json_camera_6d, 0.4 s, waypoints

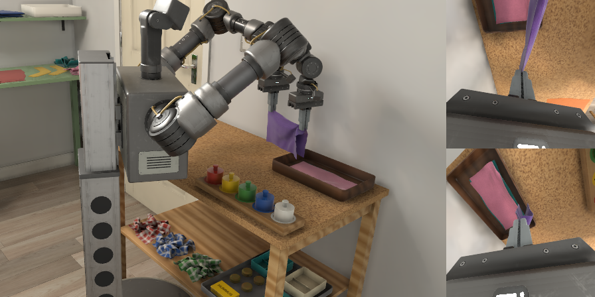R 273 -76 1557, -2 92 38, -90 15 -40, 2. L 185 -152 1728, -2 92 39, -90 15 -40, 2. Base. Camera 687, 6 -93 -36
{"right": {"position": [0.273, -0.076, 1.557], "rotation": [0.429, 0.356, -0.830, -0.903, 0.148, -0.403], "gripper": 0.002}, "left": {"position": [0.185, -0.152, 1.728], "rotation": [0.427, 0.364, -0.827, -0.904, 0.149, -0.401], "gripper": 0.002}, "base": [0.000, 0.000, 0.000]}

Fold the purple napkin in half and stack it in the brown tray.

{"right": {"position": [0.324, -0.071, 1.556], "rotation": [0.486, 0.355, -0.799, -0.872, 0.260, -0.415], "gripper": 0.005}, "left": {"position": [0.222, -0.146, 1.719], "rotation": [0.490, 0.362, -0.793, -0.870, 0.265, -0.417], "gripper": 0.000}, "base": [0.000, 0.000, -0.002]}
